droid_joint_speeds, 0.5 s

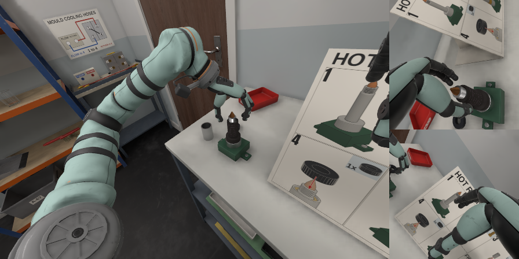R joints 158 49 -81 106 -110 112 -126, 405 18 283, 0 0 -100, 100 0 0, 81, tips 13 -10 103, 18 89 104, 3 90 105. L joints 72 80 -22 115 131 -95 29, 501 218 131, 0 1 -100, -57 82 1, 48, tips 13 -9 104, 18 -70 105, 3 -70 105. Torso joints 116. Base. Head 41 27. Camera 226 61 374, 50 58 -64, 62 -76 -20

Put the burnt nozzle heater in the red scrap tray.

[0.00, 0.00, 0.00, 0.00, 0.00, 0.00, 0.00, 0.00, 0.000, 0.000, 0.000, 0.000, 0.000, 0.000, 0.000, 0.000, 0.000, -0.13, -0.01, 0.03, 0.05, -0.10, 0.10, -0.07, 0.40, 0.000, 0.000, 0.000, 0.000, 0.000, 0.000, 0.000, 0.000, 0.000, 0.000, 0.000, 0.000, 0.000, 0.00, 0.00]
